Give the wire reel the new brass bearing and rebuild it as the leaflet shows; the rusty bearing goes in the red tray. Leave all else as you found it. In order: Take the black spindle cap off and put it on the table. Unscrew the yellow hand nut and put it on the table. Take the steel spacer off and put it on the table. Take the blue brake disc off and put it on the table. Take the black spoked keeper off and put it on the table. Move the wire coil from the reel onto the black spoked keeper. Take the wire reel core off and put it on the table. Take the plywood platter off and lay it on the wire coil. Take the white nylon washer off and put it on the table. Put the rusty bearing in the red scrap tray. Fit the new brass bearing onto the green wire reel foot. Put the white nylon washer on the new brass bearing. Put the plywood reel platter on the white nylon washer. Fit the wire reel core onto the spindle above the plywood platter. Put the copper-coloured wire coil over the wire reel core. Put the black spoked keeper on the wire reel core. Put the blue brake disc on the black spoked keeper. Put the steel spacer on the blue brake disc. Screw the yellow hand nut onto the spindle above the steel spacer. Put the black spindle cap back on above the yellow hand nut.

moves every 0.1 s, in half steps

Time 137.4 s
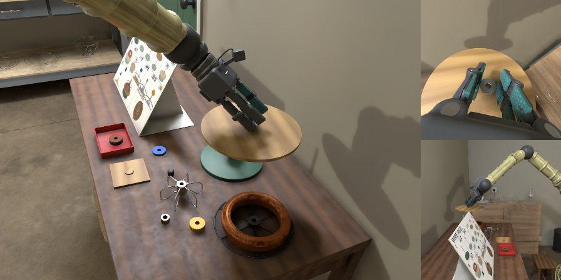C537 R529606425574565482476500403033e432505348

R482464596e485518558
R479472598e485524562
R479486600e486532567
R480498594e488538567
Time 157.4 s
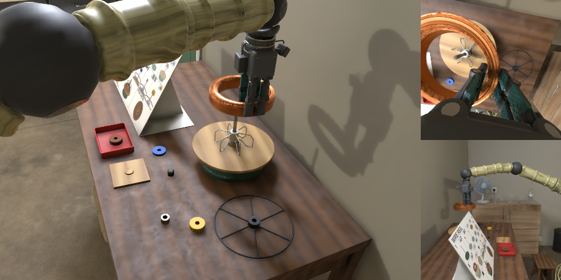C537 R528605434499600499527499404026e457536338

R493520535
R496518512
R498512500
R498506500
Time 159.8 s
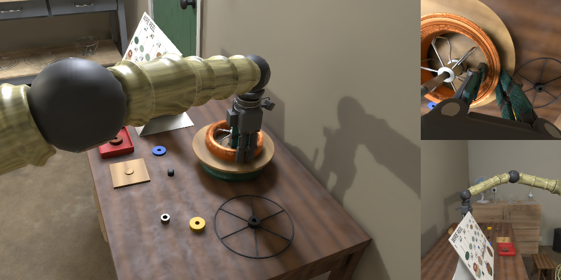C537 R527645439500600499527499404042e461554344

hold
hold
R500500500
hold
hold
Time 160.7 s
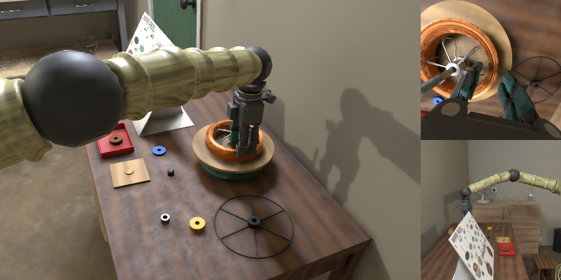C537 R527638438500600500527500404045e461550343

R504454458500514500500
R511488423500526500500e511472425
R514510405500530500500e517482414
R514520407500532500500
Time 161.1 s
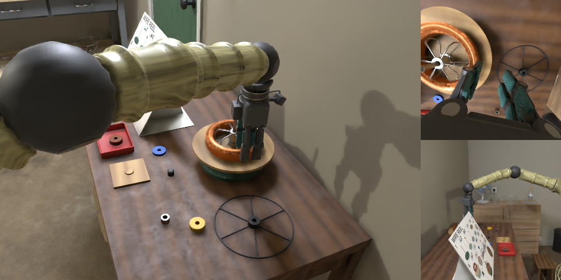C537 R529633424500600500511500401045e463544329

R511530411500532500500
R509534414500530500500
R510544417500528502500
R511554423500524502500
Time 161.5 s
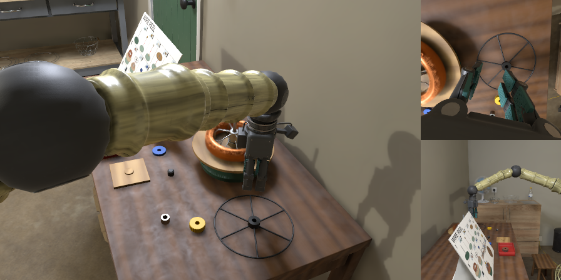C537 R532641405500600501488501401045e465543314

R507564438500520500500
R502564458498514500500e510526475
R501550478498508500500
R501534492
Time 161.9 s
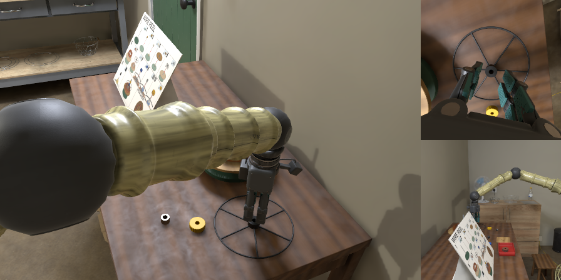C537 R533655395500600500477500403045e467547308

R498514500
hold
hold
hold
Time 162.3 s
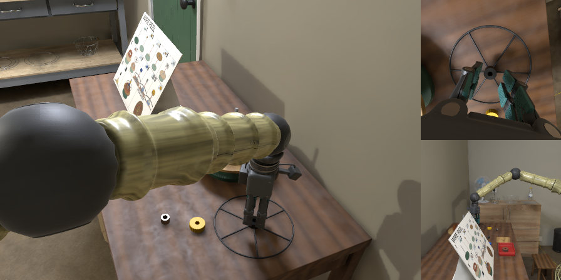C537 R533657394500600500476500403045e467548308

hold
R500514502
R498526502
R498528500
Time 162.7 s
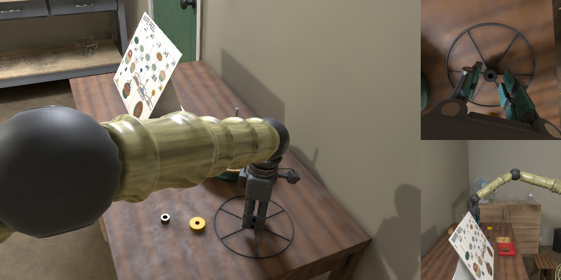C537 R533661395500600500476500403045e468550309

R500520500
hold
R498502502
R498500502500500500473
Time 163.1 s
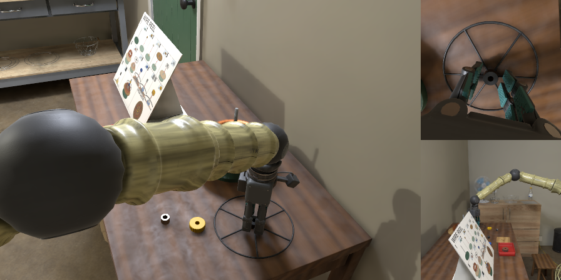C537 R533663395500600500476500403045e468551310

hold
R500498500
hold
hold
hold
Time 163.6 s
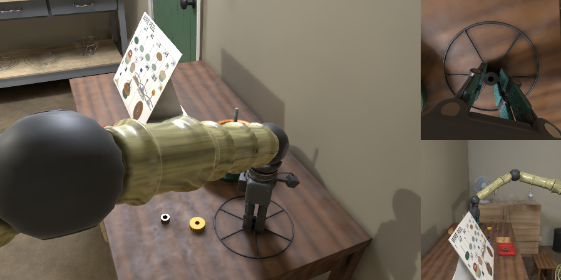C537 R533663395500600500476500403027e468551310

R498478500
R498454502
R497424506
R496404512500498500500e488462488
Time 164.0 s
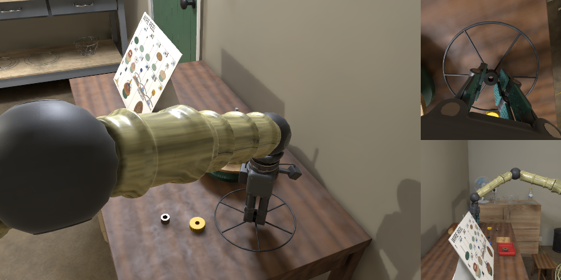C537 R533654395500600500476500403027e467546308

R493396519e487462494
R492400527500498500500
R491402537500496500500
R489406547498494500500
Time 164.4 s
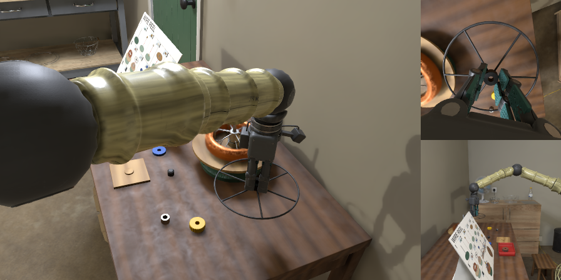C537 R532632401500600501479501402027e463538309

R485412558498492500500
R484420566500492500500
R481428572500492500500e488486551
R480436578500490500500
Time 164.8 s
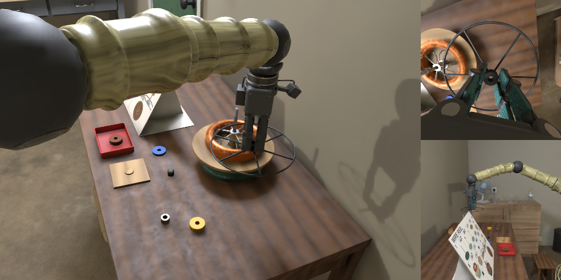C537 R528614415500600500485500401027e460532319

R480446584500488500500
R479454590500488500500
R476464595500488498500
R476476597500488498500
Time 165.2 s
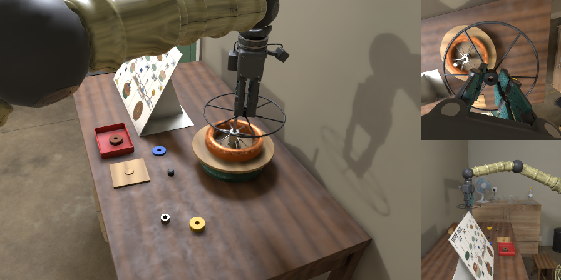C537 R524604434500600500494500400027e456532337

R478490598500488500500
R478504594502488500500
R484518568502492498500
R491526537500496498500
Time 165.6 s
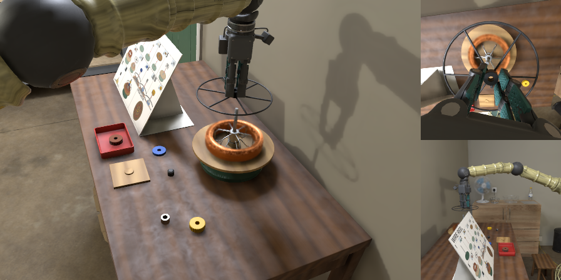C537 R519605454499600500502500400027e451538355

R496522514
R499516504
R498510500e507510495
R498504500
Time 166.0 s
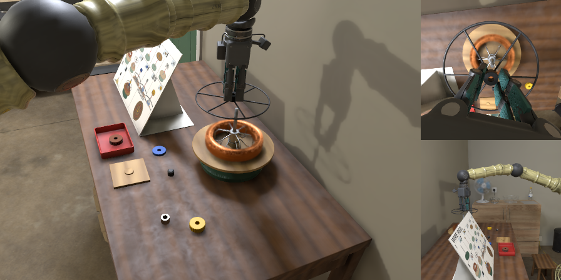C537 R519610455500600500503500400027e451541357

R498500500
hold
hold
hold
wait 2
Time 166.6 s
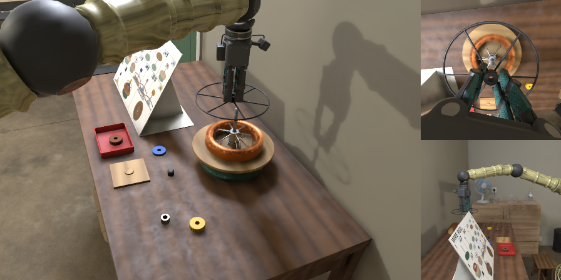C537 R519610456500600500503500400027e451541357

R512512500
R522524499
R518532501
R508528501
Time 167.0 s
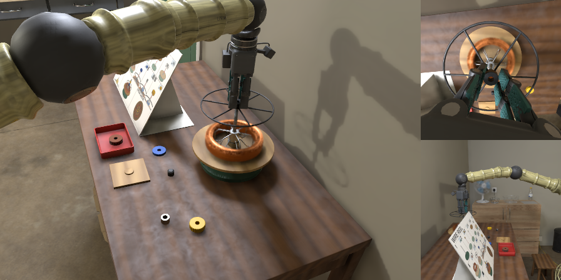C537 R523616455499600500503500400027e452546359

R500518500
R498512500
R498508500
hold
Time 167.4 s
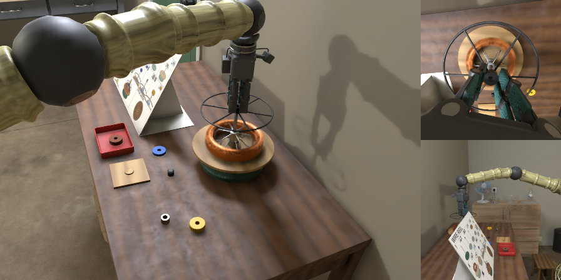C537 R523618456500600500503500400027e452547359

hold
hold
R498510500
R500526500
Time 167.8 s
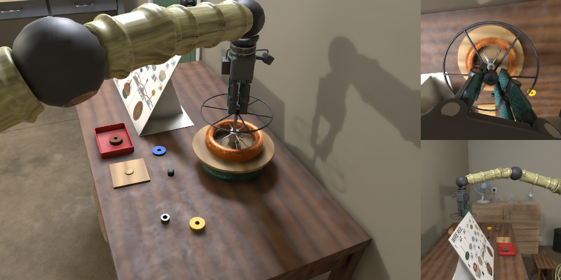C537 R522620455500600500503500400027e453547359

R500546500
R500558500
R500556500
R500546500
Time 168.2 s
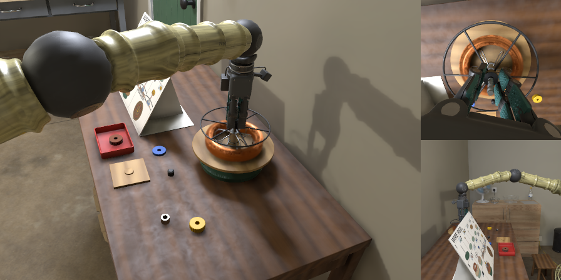C537 R522632456500600500503500400027e454552359

R500528500
R500514500500500500519
hold
hold
